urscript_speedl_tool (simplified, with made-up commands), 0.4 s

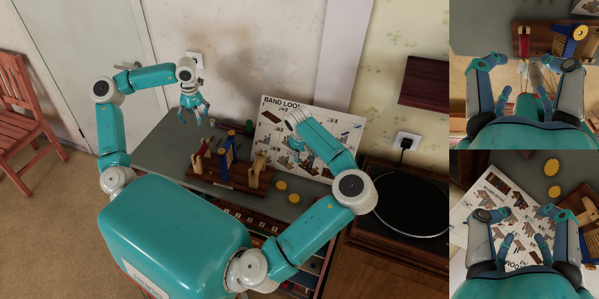R 213 882 819, 20 95 25, -83 3 55, 58, tips 0 -36 123, 36 0 123, 0 36 123, -36 0 123. L -181 827 975, 0 100 0, 92 0 40, 72, tips 0 43 123, 42 0 123, 0 -42 123, -43 0 123. Base. Camera 1125, -6 72 69, 100 8 0

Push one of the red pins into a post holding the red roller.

right: speedl(in_tool([0.001, -0.001, -0.001, 0.00, 0.00, 0.00]), a=5)
right: rq_move(138)
right: set_thumb([0.000, 0.000, 0.000])
right: set_index([0.000, 0.000, 0.000])
right: set_middle([0.000, 0.000, 0.000])
right: set_ring([0.000, 0.000, 0.000])
left: speedl(in_tool([-0.002, -0.002, 0.000, 0.00, 0.00, 0.00]), a=5)
left: rq_move(109)
left: set_thumb([0.000, 0.000, 0.000])
left: set_index([0.000, 0.000, 0.000])
left: set_middle([0.000, 0.000, 0.000])
left: set_ring([0.000, 0.000, 0.000])
set_base([-0.010, 0.007, -0.126])
